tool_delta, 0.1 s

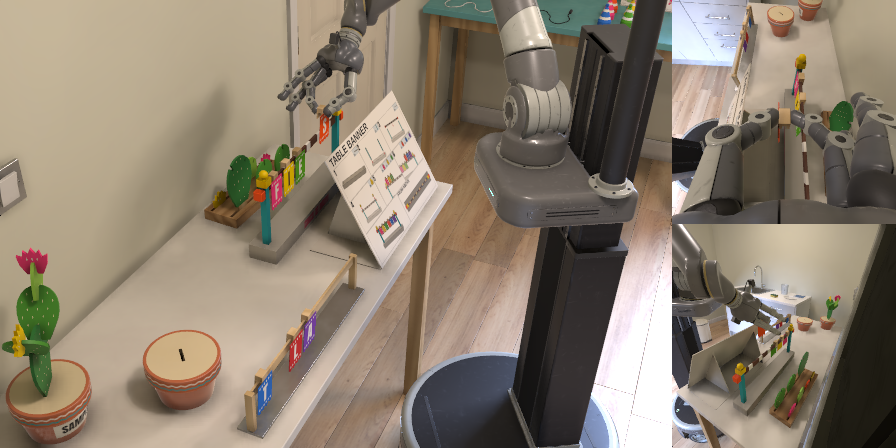R -26 881 1811, -33 64 -69, -90 -1 43, 9, tips 0 -17 175, 30 95 176, 0 16 177, -30 94 176. Base. Camera 2001, 0 56 83, 100 -1 0

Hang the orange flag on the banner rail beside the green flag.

R449530514499499500491t500517493i500500500m500473486r500500500 B500500500
